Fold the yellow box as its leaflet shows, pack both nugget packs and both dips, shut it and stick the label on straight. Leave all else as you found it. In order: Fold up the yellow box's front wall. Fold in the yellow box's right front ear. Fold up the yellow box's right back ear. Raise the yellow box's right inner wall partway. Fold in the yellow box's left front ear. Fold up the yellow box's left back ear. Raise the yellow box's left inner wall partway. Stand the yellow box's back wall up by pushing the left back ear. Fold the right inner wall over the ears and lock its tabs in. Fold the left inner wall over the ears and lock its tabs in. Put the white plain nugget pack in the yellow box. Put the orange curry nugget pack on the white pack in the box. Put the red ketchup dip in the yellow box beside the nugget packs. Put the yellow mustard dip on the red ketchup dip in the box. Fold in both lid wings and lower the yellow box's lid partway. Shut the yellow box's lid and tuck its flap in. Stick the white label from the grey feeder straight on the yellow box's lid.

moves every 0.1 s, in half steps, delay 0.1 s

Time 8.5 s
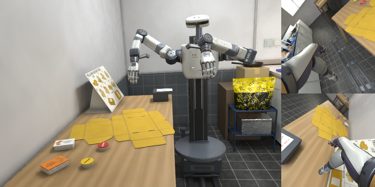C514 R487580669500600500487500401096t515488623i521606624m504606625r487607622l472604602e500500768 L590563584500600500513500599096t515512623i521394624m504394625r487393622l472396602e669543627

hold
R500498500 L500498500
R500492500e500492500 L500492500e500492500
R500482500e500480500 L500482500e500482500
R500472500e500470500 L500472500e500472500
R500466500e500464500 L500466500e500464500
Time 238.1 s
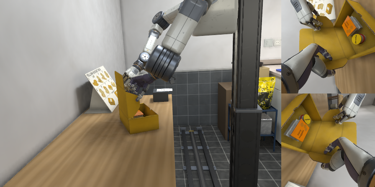C514 R471572576430571501498499400040t514507624i524553626m506571626r490540566l479539559e536479648 L487573524442572461556500417042t514494624i524445626m506428626r490459566l479461560e518523441

R513500487500488500500t503531496i497489495m500487495r500500497l501500497e517520508 L502500524500512502500t501480499i498506497m500508498r500500499l500500498e489494507
R509500489500482500500t503535492i497488493m500486494r500500497e540540518 L501500514500518500500t502468495i497511494m500513495r500500497
R505500491500482500500t502524493i498492496m500491497r500500497l501501497e558562520 L501502506500518500500t503465491i497512493m499514494l501500497
R504502498502482500500t501519493i497489496m500490498r500500497e578584518 L502500502500518500500t502476493i498508496r500500497
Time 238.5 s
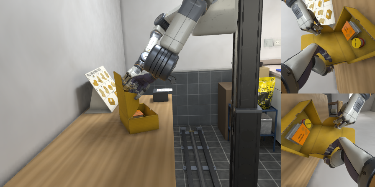C514 R474572573430571494507499400003t516532622i521545621m506556620r490540563l479539557e539482649 L487572528439571465549500413010t516472622i521455621m506439622r490460564l479461558e516523443

R505502506502482500500t501514495m500494500r500500497l500500498 L504498502500520500500t502480493i497512496m500510498r500500497l501500498
R505502512502478500500t501517494i496485494m499495499r500500497l500500498 L506498499500522500500i497514495l500500498
R503502508500478500500t502521492m499497499l500500498 L504500498500522500500t501480492i496516493m500507499r500500497l500500498
R498502504500480500500t502525490m500495499r500501497l500501498 L502500496500520500500t501476491i495514493m499506499l500500498
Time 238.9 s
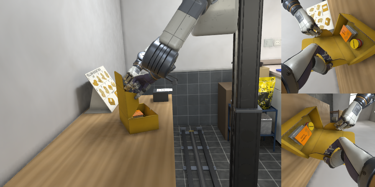C514 R475572574432572486521501402000t516531622i522543623m505548619r490540559l479540554e553497652 L488572528434571475536500407000t517468622i522456623m506450619r490460561l479460555e515520438

R498502500498486500500t502528489m500493499l500501498 L500500496500514500500t501474490m499506499r500499497l500499498
Lt502473489m500505499l500499498
R500502498500498500500t502529489m499496499r499501499l500501499 Lt502472489i494515492m500505499r500499498l500499498
Lt501472489m500504499r500499498
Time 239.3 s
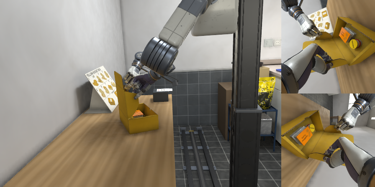C514 R475572574433571480529500404000t516531623i522543623m506544619r490541557l478541551e556500651 L488572528432571480529501404000t517468623i523456624m506455619r490459558l478459552e515517435

hold
Ri495486492m501496498r500502499
Lt501471488r500498499l500499499
R504506500498500502500 L504506502498500502500
R519516504495500513500 L519516506495500511500
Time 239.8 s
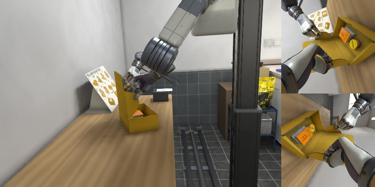C514 R475572574433571480529500404000t517532623i522544623m504544620r490543556l478542551e555500651 L489572528432571480529501404000t517468623i523456623m506456620r490458556l478459551e515517435

R533526507494500521500 L533526511494500521500
R541532508492500525500 L540532514492500525500
R539538510493500527500 L540538514493500527500
R537542508493500527500t502528489i494484491m501495498 L535542513493500527500e528538539
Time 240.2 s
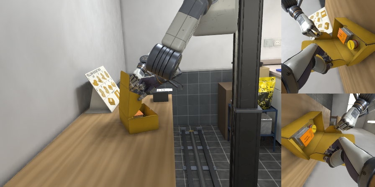C514 R480575575425562477529500404000t516532623i522544623m504544620r490543556l478542551e567507651 L494575530424561477529500404000t516468623i523456623m506456619r490457555l478458550e519523439

R533546507492500525500 L533546509492500525500
R529550507492500525500 L529550509490500525500t502471488i494516491m500502499
R525552508493500527500m499497499 L525552508491500527500
R521556506493500527500 L521554508493502527500
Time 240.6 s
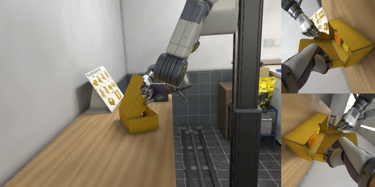C514 R487583578415545474529500404000t516531623i523544623m506543620r490543556l478542551e584520644 L501583532414545474529500404000t516468623i522456623m506456619r490457555l478458550e525531447

R514550503492500523500 L515548507494502523500
R506528499m500495497 L506528503
R500512496 L500510502498500502500
R498504496
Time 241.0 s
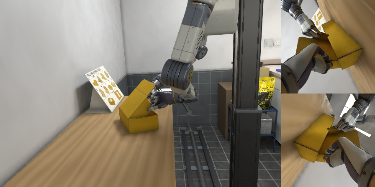C514 R490591579409530472529500404000t516532623i523544623m504544621r490543556l478542551e591529633 L504591533408529473529501404000t516468623i522456623m506456620r490457555l478458550e531536454

Rt502527489i493483490m501495496
Rt502524491i494485492 Lt504472488i494517490
Rt501510497i498494497m500498499
Rt500499500i500501500m498500500
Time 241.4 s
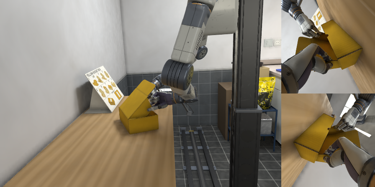C514 R490591579409530472529500404000t516532623i523544623m506544620r490543556l478542551e591529633 L504591533408529472529500404000t516468623i522456624m506456620r490457555l478458550e531536454

Rt500498500i500503501m498503501
R498502498500500500500t500497500i500506502m498505501
Rt500490500i502523502m498517503r500498504l500499503
Rt500476500i502541502m498529504r500499503
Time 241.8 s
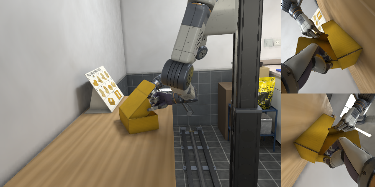C514 R490591579409530472529500404003t516527624i522543623m503546621r490543556l478542551e591529633 L504591533408529472529500404000t516468623i522456624m506456620r490457555l478458550e531536454

Rt500465498i501544500m500538504r500498506l501498506 Li493518489
Rt500468498i500539499m502535504r500499505 L498502500
Rt501484498m504528500r500500504l500500503
Rt501498501r500500502l500500502
